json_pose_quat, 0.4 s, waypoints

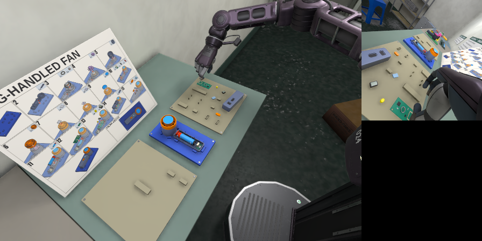R 552 -258 60, 5 3 -100, 16 99 4, 22, tips 13 15 91, 13 63 92, 6 37 63, -8 34 55, -18 33 50. Base. Camera 380 333 561, 27 -55 -79, -91 -42 -2
{"arm": {"position": [0.552, -0.258, 0.060], "rotation": [0.025, 0.078, 0.996, 0.016], "gripper": 0.022, "thumb": [0.013, 0.015, 0.091], "index": [0.013, 0.063, 0.092], "middle": [0.006, 0.037, 0.063], "ring": [-0.008, 0.034, 0.055], "little": [-0.018, 0.033, 0.050]}, "base": [0.000, 0.000, 0.000]}

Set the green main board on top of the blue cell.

{"arm": {"position": [0.553, -0.271, 0.051], "rotation": [0.004, 0.082, 0.996, 0.020], "thumb": [0.013, 0.016, 0.091], "little": [-0.018, 0.033, 0.049]}}
